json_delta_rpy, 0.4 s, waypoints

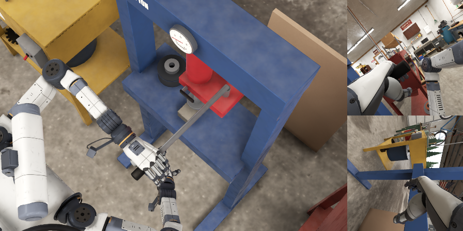R 438 -165 811, 68 5 -73, 4 99 11, 88, tips 15 -5 124, 21 98 126, 4 98 126, -13 99 122, -27 96 107. L 297 -256 1204, -4 -61 -79, -3 79 -61, 26, tips 15 -26 124, 21 -67 126, 4 -67 125, -12 -68 122, -28 -70 109. Camera 111 -541 2535, 26 27 -93, 69 -73 -2

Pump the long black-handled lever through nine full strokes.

{"right": {"position": {"x": 0.3, "y": -0.1, "z": -0.2}, "middle": {"middle_x": 0.0, "middle_y": 0.7, "middle_z": 0.2}, "little": {"little_x": -0.7, "little_y": 3.1, "little_z": -1.6}}, "left": {"position": {"x": 2.1, "y": -0.5, "z": 89.2}, "rotation": {"roll": -0.2, "pitch": 14.1, "yaw": -0.4}, "thumb": {"thumb_x": 0.3, "thumb_y": 0.2, "thumb_z": -0.4}, "index": {"index_x": 0.0, "index_y": 0.3, "index_z": -0.5}, "middle": {"middle_x": 0.0, "middle_y": -0.1, "middle_z": 0.1}, "little": {"little_x": 0.1, "little_y": -0.2, "little_z": 0.0}}}
